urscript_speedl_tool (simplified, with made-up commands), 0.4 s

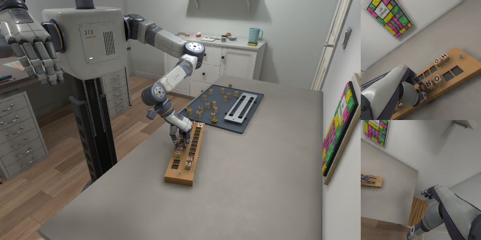R -311 173 512, 0 100 0, 73 0 -69, 96, tips 15 -12 123, 21 106 124, 4 106 125, -13 107 122, -28 104 102. L 6 526 712, 0 100 0, -98 0 18, 5, tips 16 -33 124, 17 -61 125, 7 -45 63, -10 -43 56, -22 -42 51. Base. Camera 1434, 0 50 86, 100 -1 0

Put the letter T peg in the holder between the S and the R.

right: speedl(in_tool([0.000, 0.000, 0.000, 0.00, 0.00, 0.00]), a=5)
right: rq_move(0)
right: set_thumb([0.000, 0.000, 0.000])
right: set_index([0.000, 0.000, 0.000])
right: set_middle([0.000, 0.000, 0.000])
right: set_ring([0.000, 0.000, 0.000])
right: set_little([0.000, 0.000, 0.000])
left: speedl(in_tool([0.000, 0.001, 0.002, 0.00, 0.00, 0.00]), a=5)
left: rq_move(229)
left: set_thumb([-0.005, 0.052, 0.013])
left: set_index([-0.006, -0.050, 0.013])
left: set_middle([0.000, 0.000, 0.000])
left: set_ring([0.000, 0.000, 0.000])
left: set_little([0.000, 0.000, 0.000])
set_base([0.000, 0.000, 0.000])
